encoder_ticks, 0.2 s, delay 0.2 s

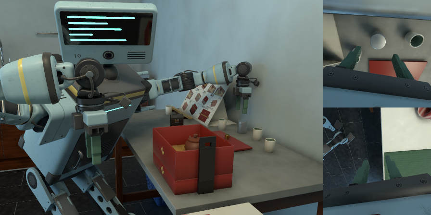R joints -4 113 59 119 115 -96 -13, 411 -337 191, 1 0 -100, 88 -48 1, 41. L joints 137 84 -88 75 87 -106 34, 432 656 126, 0 0 -100, 68 -73 0, 76. Torso joints 302. Base. Camera 955 -837 479, -55 81 -22, 83 56 1
2008,3339,2719,3406,3357,953,1904,41,3611,3000,1051,2897,3043,844,2431,76,302,0,0,2048

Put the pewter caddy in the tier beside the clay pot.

2007,3339,2719,3406,3358,953,1904,41,3595,3001,1047,2896,3045,863,2430,73,302,0,0,2048
